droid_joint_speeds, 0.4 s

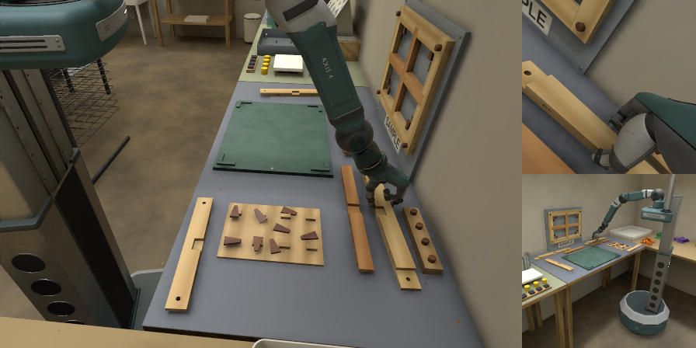R joints 8 93 59 -9 2, 710 -71 824, 0 3 -100, 99 -17 0, 19, tips 15 23 124, 16 70 125, 6 44 71. Torso joints 897. Base. Camera 327 -604 1366, 11 78 -62, 99 -13 1

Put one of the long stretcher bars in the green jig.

[0.04, -0.49, 0.85, -0.34, 0.00, 0.96, 0.000, 0.000, 0.000, 0.002, -0.004, -0.004, 0.000, 0.000, -0.007, 0.000, 0.000, 0.000, 0.000]
